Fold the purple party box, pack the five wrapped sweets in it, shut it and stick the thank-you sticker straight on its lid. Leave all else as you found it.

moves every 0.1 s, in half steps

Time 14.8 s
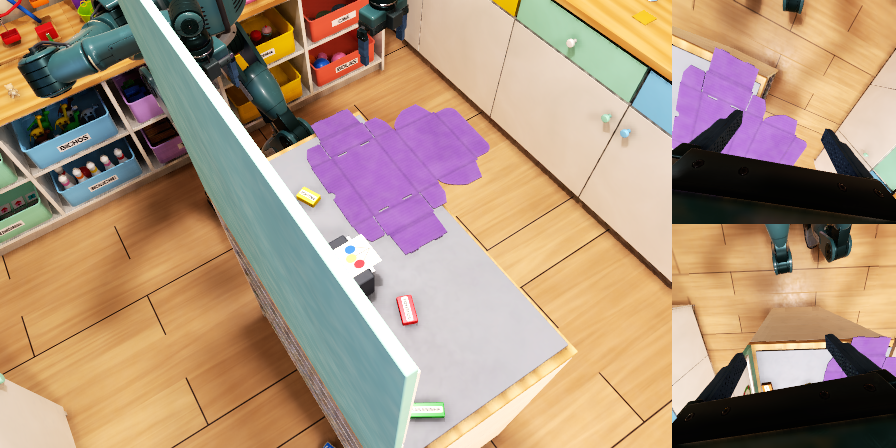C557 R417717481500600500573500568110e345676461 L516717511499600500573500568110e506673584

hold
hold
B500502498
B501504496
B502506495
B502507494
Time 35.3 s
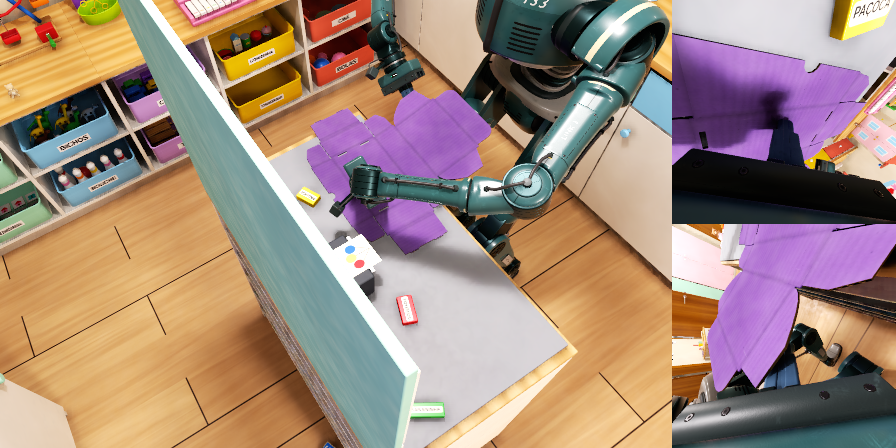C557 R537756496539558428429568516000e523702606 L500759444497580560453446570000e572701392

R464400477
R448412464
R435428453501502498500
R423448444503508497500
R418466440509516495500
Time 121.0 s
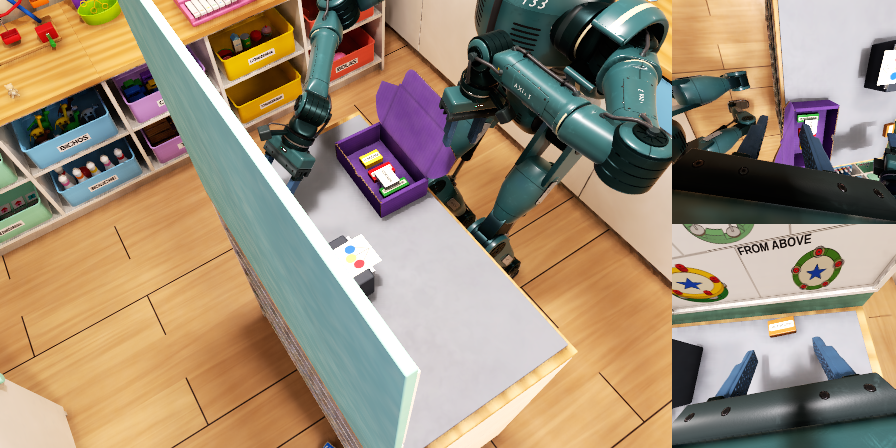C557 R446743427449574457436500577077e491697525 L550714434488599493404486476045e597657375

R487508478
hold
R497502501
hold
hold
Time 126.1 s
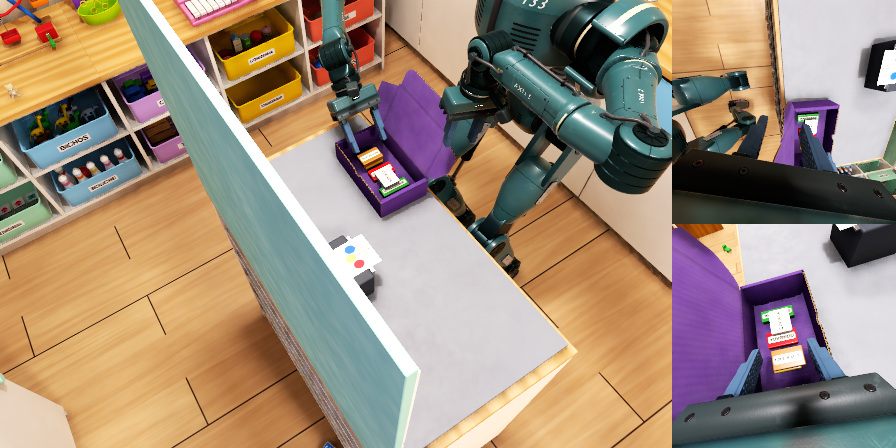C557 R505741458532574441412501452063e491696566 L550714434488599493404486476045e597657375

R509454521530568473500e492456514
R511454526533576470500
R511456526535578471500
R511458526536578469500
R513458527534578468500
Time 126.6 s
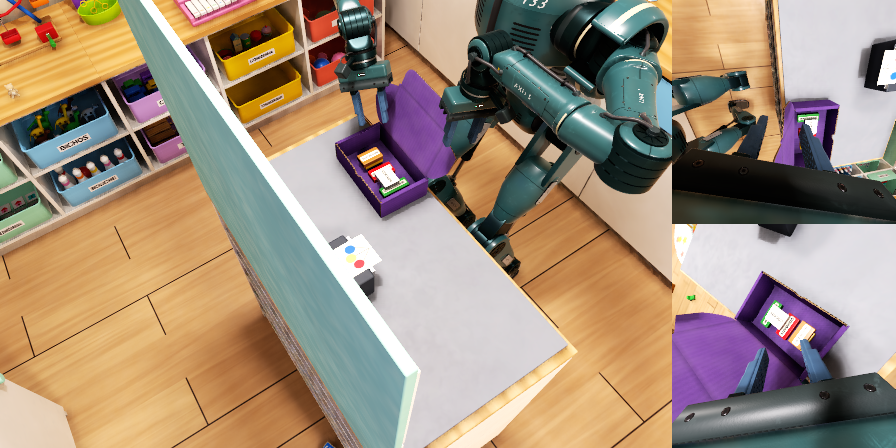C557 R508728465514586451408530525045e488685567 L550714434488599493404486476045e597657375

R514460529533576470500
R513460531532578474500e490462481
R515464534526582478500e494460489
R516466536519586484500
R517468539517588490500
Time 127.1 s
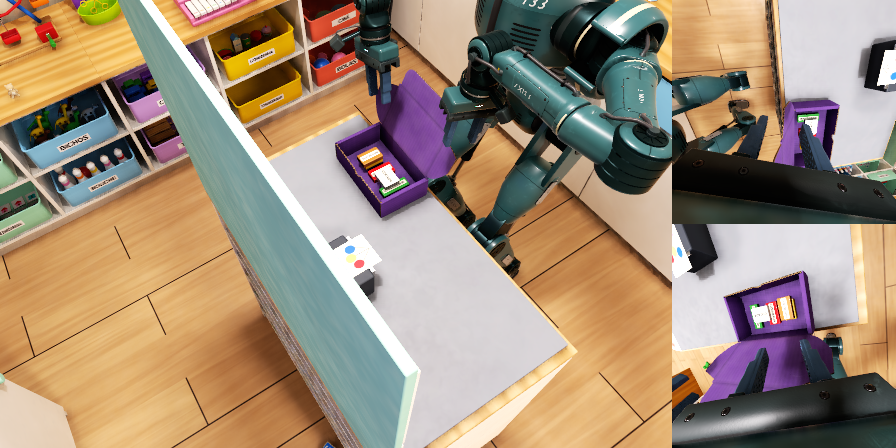C557 R512717474503594467460532586045e487676564 L550714434488599493404486476045e597657375

R517474539516588493500
R518480542516588493500
R519486544516588493500
R520492547516588491500e498468482
R520498542514580493500e499472487
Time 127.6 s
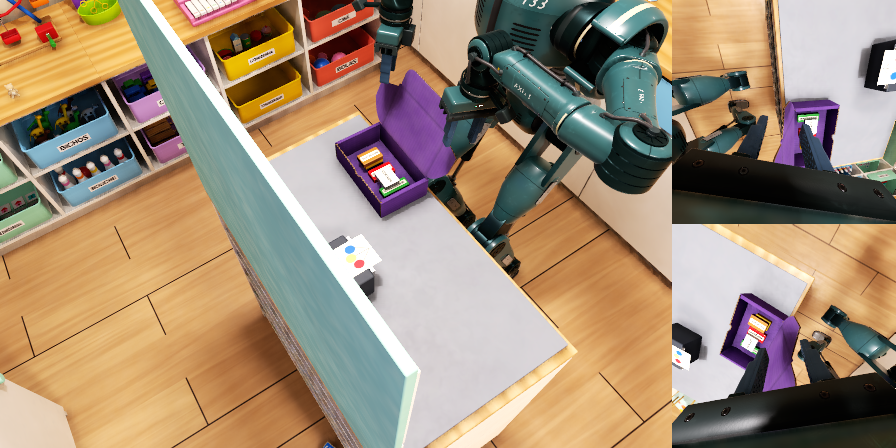C557 R517712486488598485538518591045e486668560 L550714434488599493404486476045e597657375

R514502529510558496500e497486490
R508504518508534497500e497500490
R503502508503514499500e499502497
hold
R500500500500500500500
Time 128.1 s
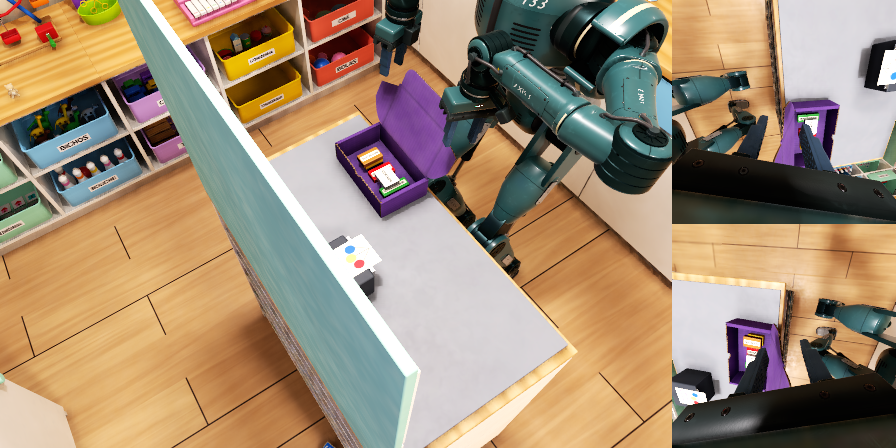C557 R519713491487599493563514576045e486667558 L550714434488599493404486476045e597657375

hold
R494514498500500500497 L498514499500500500497
R488538493 L495540496
R482554491501500498483 L490558494500502500485
R476552490 L483554489
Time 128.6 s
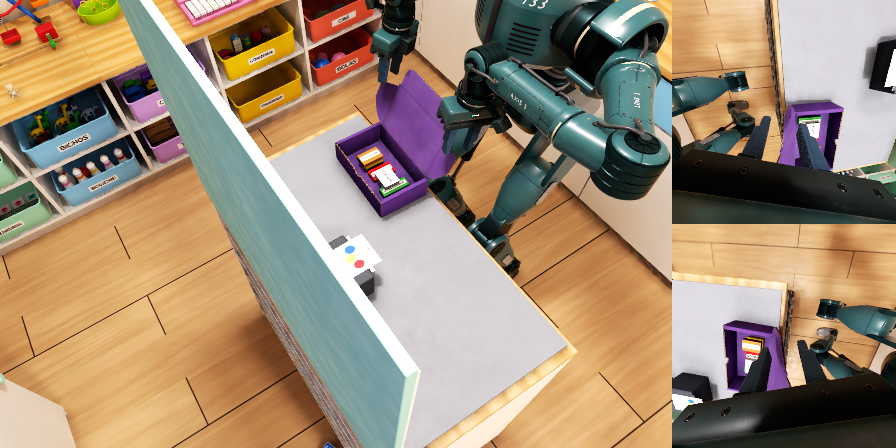C557 R516720490488599494564513576033e485671558 L548721433488599493404486476033e596661374

R474536485502490501479 L475536488498512499479
R470512477503472503500 L464510488494538498500
R469496469505450504482 L455494489491564496482
R467492463507430505500 L449492493491580494500
R467498459511414500500 L448498496494592489500
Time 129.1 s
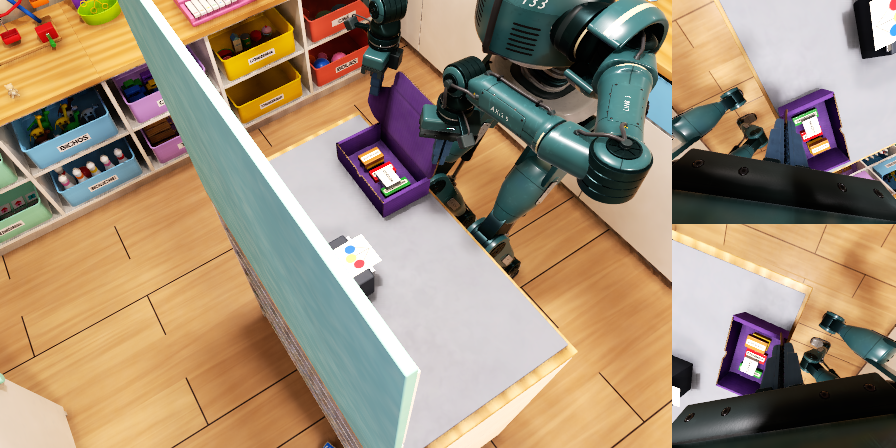C557 R508723482488599493534511594002e485673556 L538724430488599494402489518002e591663375

R466504456516410487500e495498459 L445504498503594477500
R469512453519408473500e495504447 L442512499511594468500
R473520453518410464500 L445518504520594465500
R476526458515424457500 L450524506529578464500
R475534466515454450500 L457532500533548461500
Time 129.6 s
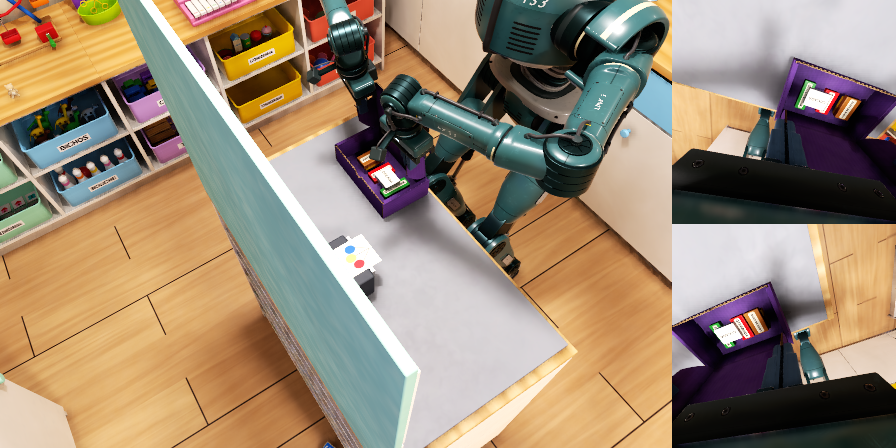C557 R501725471517598510456499590002e484676541 L524727430518598510447501585002e576668383

R474540474518478449500 L462536493530522456500
R476544484520492454500e513530430 L471540493526508456500
R481544488521500459500e517522429 L477540493523502459500
R486540492518502466500e518512432 L482534497518498464500
R491534496515500474500e521508442 L487528499513498473500
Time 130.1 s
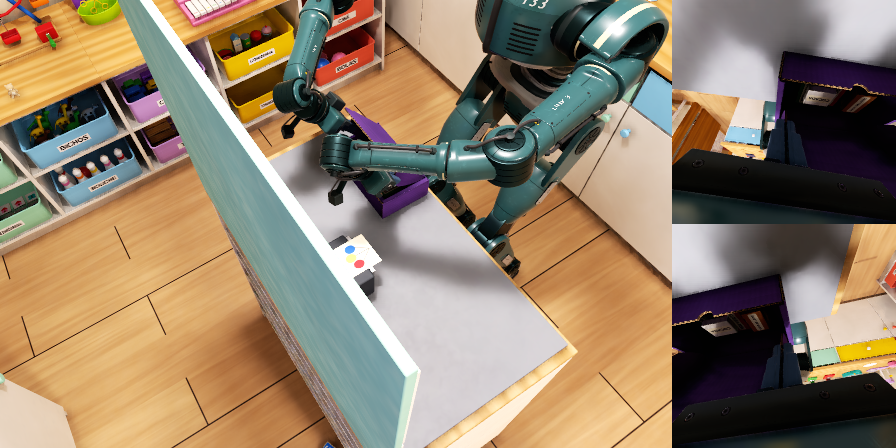C557 R495734466556577531448503586002e489682520 L517736427556577531456496590002e560681399

R496524499508500486500e514508465 L495518502506500485500
L498510506
R500510500 L498506506498500499500
L498504506
hold
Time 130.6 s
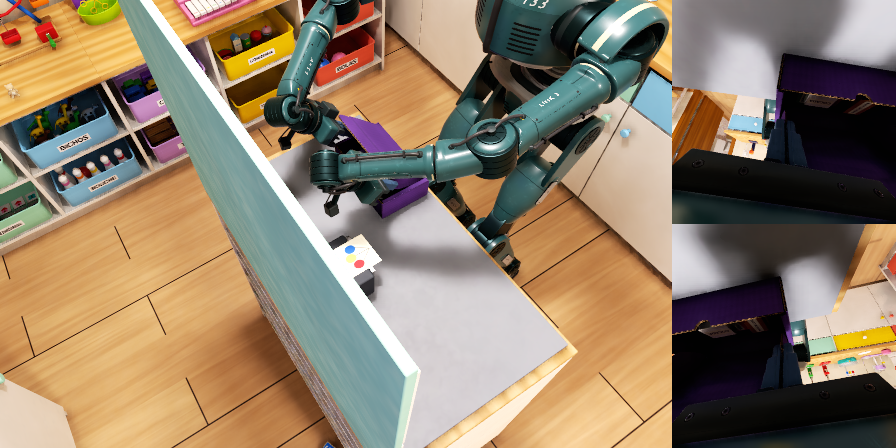C557 R494736466561571534448504585002e491683515 L517738427562571534456495589002e556684405

L500500500500500500500
hold
hold
hold
L499500502497500501511
hold
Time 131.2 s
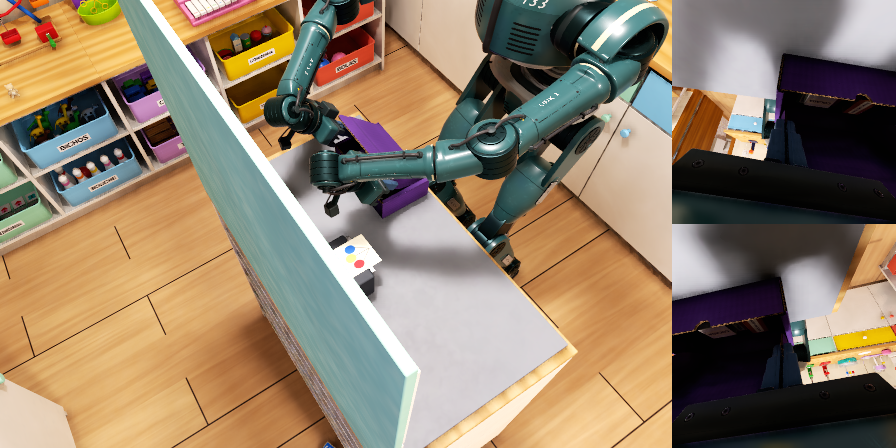C557 R494736466561571534448504585002e491683515 L517738427562571535455495589002e556685405

hold
hold
R502508501 L493492495496498505503
L475472486490490515500
L471458469486484529491
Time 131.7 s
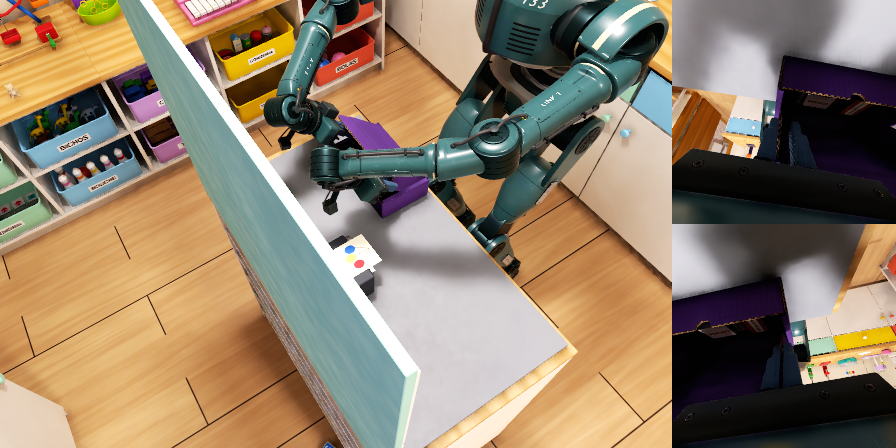C557 R494736466561571534448504586002e491683515 L514735425557575533453497588016e557682403

L489456446489484545500
L508454436491488556488
L519440462488492558500e609448405
L523426496487494555500
L506432539482496546500
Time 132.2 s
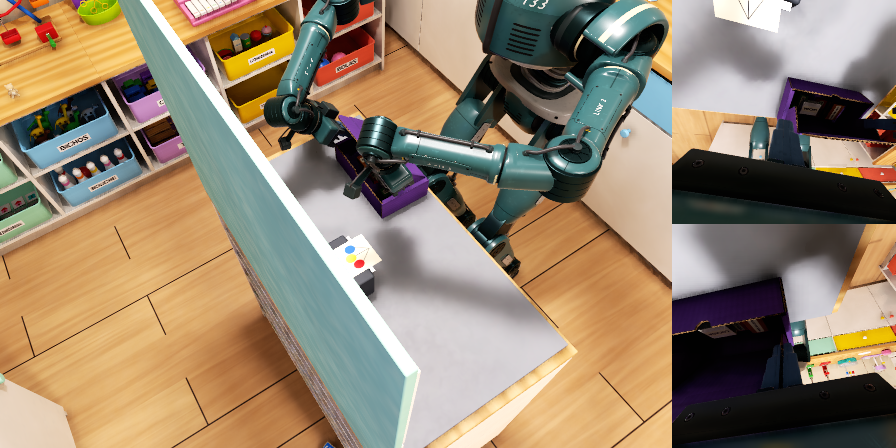C557 R494736466561571534448504586002e491683515 L516720416511596526449483584000e581669380

L475454580476498538500
L448484609479500522500e437468544
L438510613483500504500
L448524587
R502508501499500502511 L466526553496500499500
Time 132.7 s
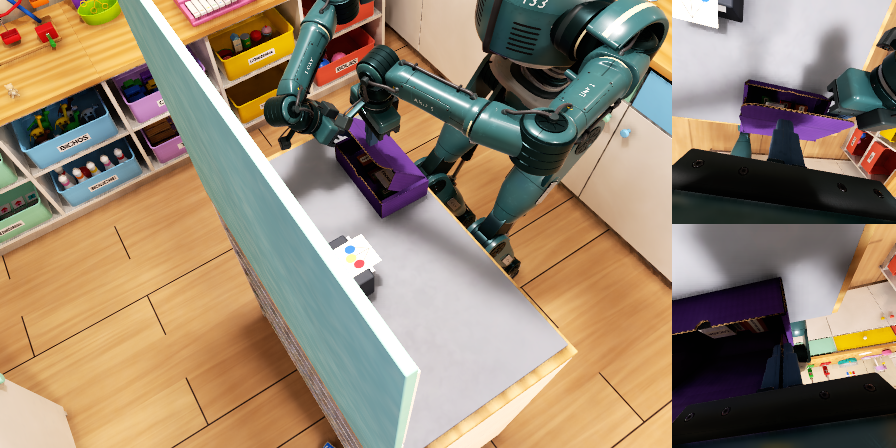C557 R494736466561571534448504586002e491683515 L504716440495599509450489586000e567663391

L485520522
L495510507
R500500500
R500500500499500502503
R486486497496502509500
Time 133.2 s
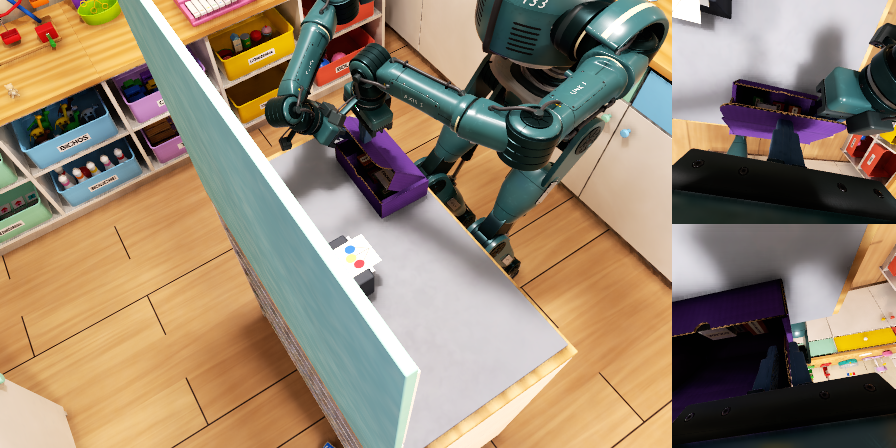C557 R495737466561572534448504586016e491683515 L502719443495599509450490586000e565664393

R465464490490506520492 L496504499
R449452499477508530500 L494508498
R441454518461508538488 L495510496
R461460534455508538500 L491514494
R497462540458508535500 L490518494
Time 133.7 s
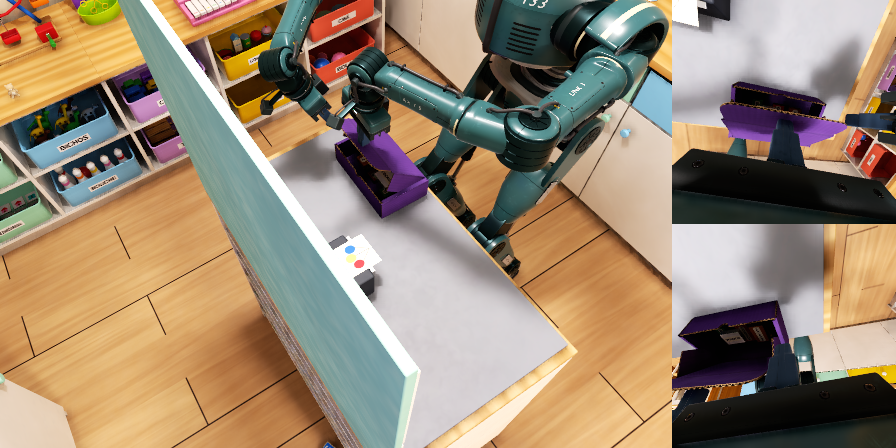C557 R483726468540591508452513587000e485672536 L501721442495599509450490586000e564666394

R521466539461506532500 L488520493
R541476531463506533500 L488522493
R568494518464506537500 L486528492
R592506502465506540500 L484534492
R604522477472504545500 L482544491e493514508
